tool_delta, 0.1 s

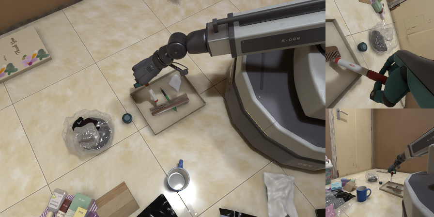R -69 811 475, -27 90 35, -73 4 -68, 2, tips 17 29 104, 19 59 104, 7 33 70, -8 29 64, -17 31 56. Camera 946, 1 92 40, 100 -2 0

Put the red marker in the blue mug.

R529525464495495489498t500504498i501493496m500500500r499501499l501500501
